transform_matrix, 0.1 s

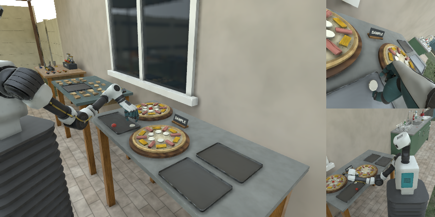R 558 -301 54, 0 0 -100, 11 -99 0, 30, tips 15 15 125, 15 78 126, 6 44 74, -10 40 66, -22 39 59. Base. Camera -453 -925 585, 87 35 -36, 37 -93 0
matrix: 0.994 0.106 0.003 0.558 0.106 -0.994 0.002 -0.301 0.003 -0.002 -1.000 0.054; gripper: 0.030; thumb: 0.015 0.015 0.125; index: 0.015 0.078 0.126; middle: 0.006 0.044 0.074; ring: -0.010 0.040 0.066; little: -0.022 0.039 0.059
base: 0.000 0.000 0.000

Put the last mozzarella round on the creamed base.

matrix: 0.994 0.106 0.002 0.558 0.106 -0.994 0.002 -0.300 0.003 -0.002 -1.000 0.037; gripper: 0.028; thumb: 0.015 0.018 0.125; index: 0.015 0.075 0.126; ring: -0.010 0.040 0.065; little: -0.021 0.039 0.059
